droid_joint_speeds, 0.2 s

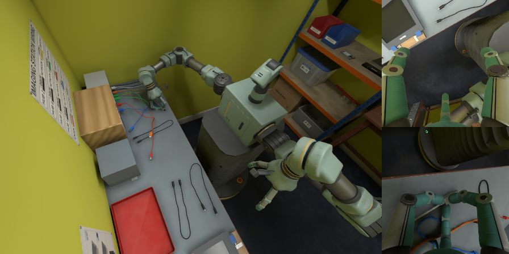R joints 79 81 -85 100 -94 106 110, 347 -392 806, -22 50 -84, 63 73 27, 11, tips 0 -12 133, 14 7 133, -11 8 133. L joints 155 63 -104 114 -114 160 -101, 270 334 1126, 0 0 -100, 0 -100 0, 142, tips 0 82 147, 71 -41 147, -71 -41 147. Torso joints 220. Base. Camera 630 328 1714, -34 -45 -82, -86 49 9

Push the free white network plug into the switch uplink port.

[0.02, 0.01, 0.02, 0.01, -0.01, 0.04, 0.01, 1.00, 0.000, 0.000, 0.000, 0.000, 0.000, 0.000, 0.000, 0.000, 0.000, 0.00, 0.00, 0.00, 0.00, 0.00, 0.00, 0.00, 0.00, 0.000, 0.000, 0.000, 0.000, 0.000, 0.000, 0.000, 0.000, 0.000, 0.000, 0.000, 0.000, 0.00]
